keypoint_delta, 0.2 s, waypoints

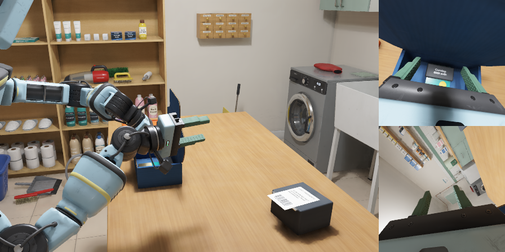R 32 319 854, 91 -2 42, -15 91 38, 56. L -89 470 1121, 69 71 14, 21 -1 -98, 100. Base. Camera 573, 0 34 94, 100 0 0

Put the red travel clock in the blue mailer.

R504483515502535519478531514 L488483532494500525505500476 B500500500
